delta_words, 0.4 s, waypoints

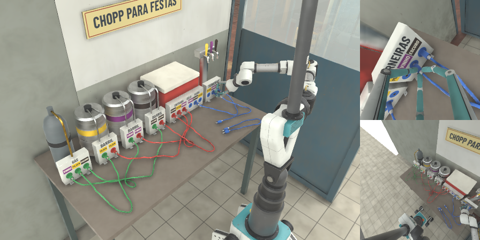R 264 1117 1758, -48 72 50, 55 69 -47, 11, tips 0 -13 197, 11 6 199, -8 5 199. Base. Camera 1973, 0 61 79, 100 -1 0

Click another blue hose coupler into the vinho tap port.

R left 6 up 2 away 8 tipaway 6 tipleft 5 close 3t500507497i480489492m520489491 B500500500
